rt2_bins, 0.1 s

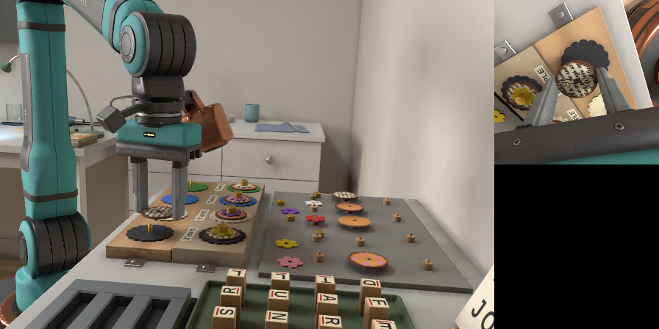R 502 -264 60, 0 1 -100, -100 0 0, 49. Camera 847 -838 264, -34 92 -21, 93 36 3

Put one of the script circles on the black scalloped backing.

0 128 128 127 128 128 128 149
